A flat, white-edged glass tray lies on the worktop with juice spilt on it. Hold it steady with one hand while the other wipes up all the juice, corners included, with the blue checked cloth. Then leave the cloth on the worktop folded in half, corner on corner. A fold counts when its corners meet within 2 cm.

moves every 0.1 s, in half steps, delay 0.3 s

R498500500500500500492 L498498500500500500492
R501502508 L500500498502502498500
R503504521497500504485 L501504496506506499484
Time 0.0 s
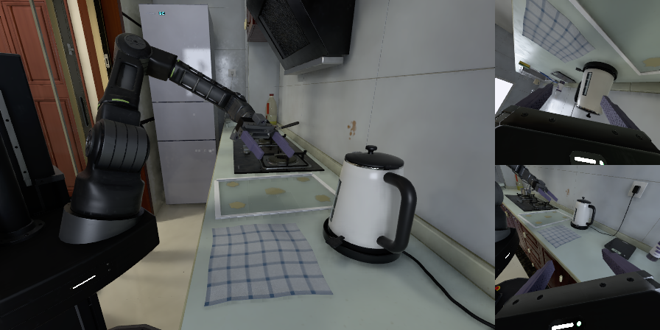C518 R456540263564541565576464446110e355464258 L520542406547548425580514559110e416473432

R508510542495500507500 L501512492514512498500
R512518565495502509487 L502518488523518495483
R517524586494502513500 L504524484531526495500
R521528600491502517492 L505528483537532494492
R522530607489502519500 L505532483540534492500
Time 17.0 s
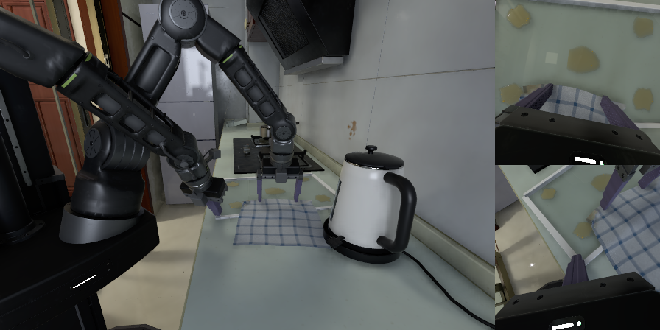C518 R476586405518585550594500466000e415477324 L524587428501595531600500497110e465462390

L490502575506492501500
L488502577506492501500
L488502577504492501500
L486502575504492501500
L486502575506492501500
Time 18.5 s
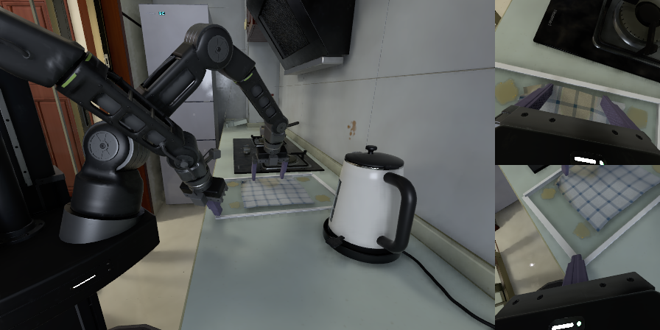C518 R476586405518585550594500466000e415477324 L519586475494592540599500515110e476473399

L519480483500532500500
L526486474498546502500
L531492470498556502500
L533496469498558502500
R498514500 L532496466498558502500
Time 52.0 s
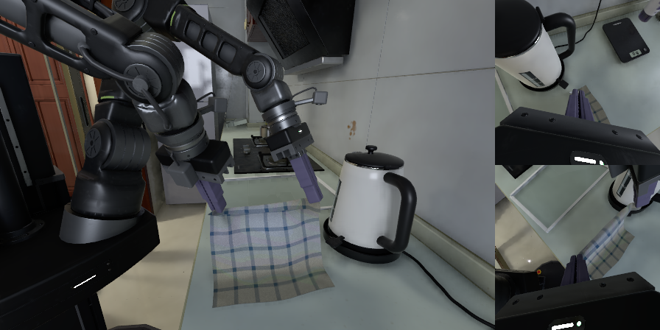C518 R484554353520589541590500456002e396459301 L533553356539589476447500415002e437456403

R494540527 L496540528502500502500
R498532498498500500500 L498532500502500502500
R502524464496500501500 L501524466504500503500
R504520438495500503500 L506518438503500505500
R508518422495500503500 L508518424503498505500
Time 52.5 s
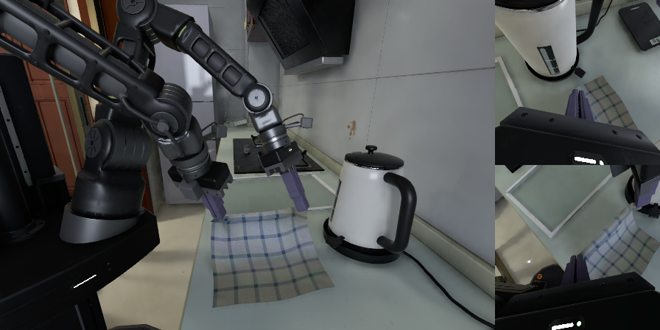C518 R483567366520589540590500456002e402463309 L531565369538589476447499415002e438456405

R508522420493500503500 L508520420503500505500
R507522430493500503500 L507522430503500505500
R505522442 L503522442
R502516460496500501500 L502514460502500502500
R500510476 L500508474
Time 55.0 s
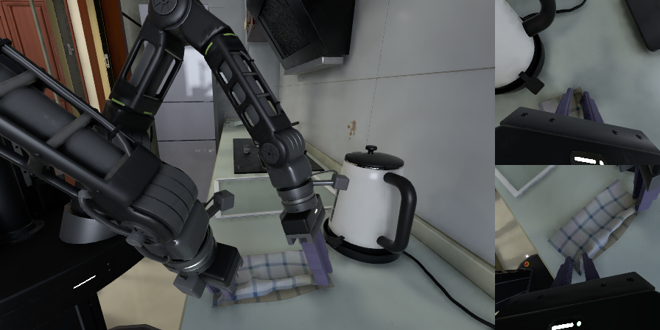C518 R487587334517589542592500462024e412471291 L537587341532593482452500412024e465461383

hold
hold
R498492500 L496492501
R498484500500500500505 L496484501500500498505
R496472499 L498472502
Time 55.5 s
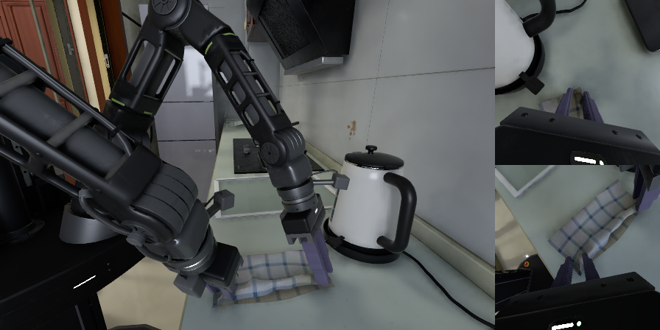C518 R487587334517589542592500462024e412471291 L537586341532593482452500412024e465461383

R494462499500500500516 L498460502500500500516
R487450494 L493448509
R476442486500500500516 L489442521500500500528
R463438480 L483438532
R453438475500500500511 L479438543500500500517
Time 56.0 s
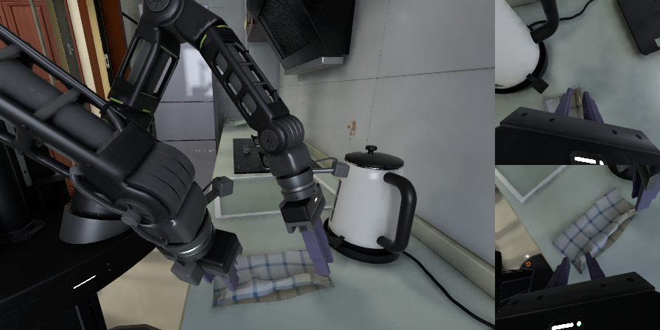C518 R486580334517589542592500462040e409469291 L536579342533593483452500412029e461459385

R446438469 L476438553
R444440469 L475440555
R450448472 L478448549
R457458475 L482458540
R471472481 L486470528
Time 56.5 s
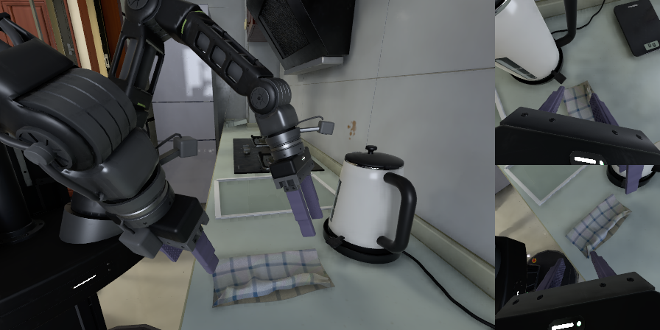C518 R475563327518589542592500461060e393459288 L531562353533593482452500412060e446456398

R481482489 L489482519
R489492494 L495492509
hold
R498498500
hold
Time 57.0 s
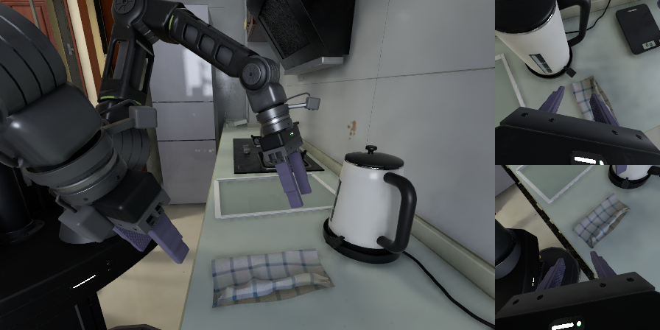C518 R467554322518589542592500462060e380455285 L528554362533593482452500412060e435456406

hold
hold
hold
hold
hold
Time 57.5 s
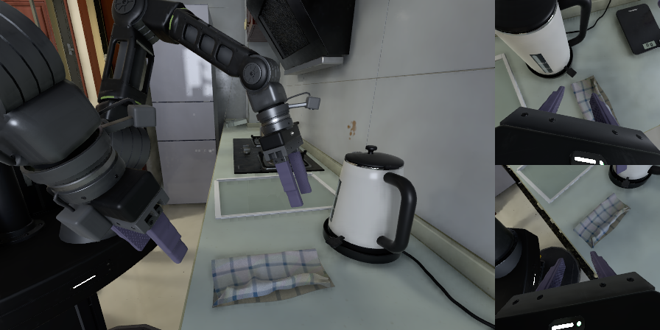C518 R466554322517589542592500462060e380455285 L528554362533593482452500412060e435456406

hold
hold
hold
hold
hold
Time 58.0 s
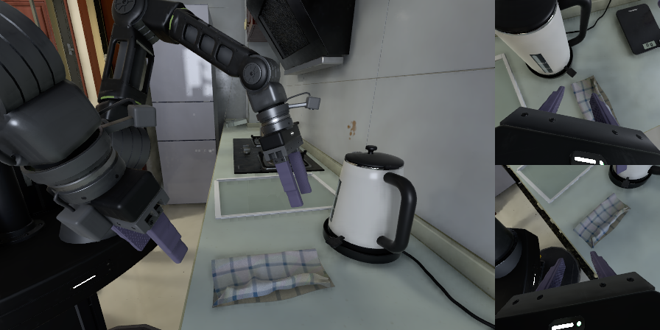C518 R466554322517589542592500462060e380455285 L528554362533593482452500412060e435456406

hold
hold
hold
hold
hold
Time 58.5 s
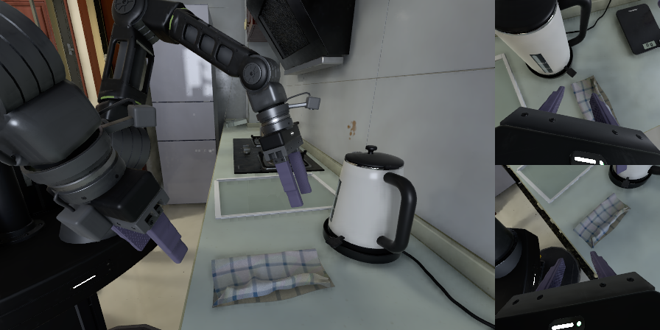C518 R466554322517589542592500462060e380455285 L528554362533593482452500412060e435456406

done
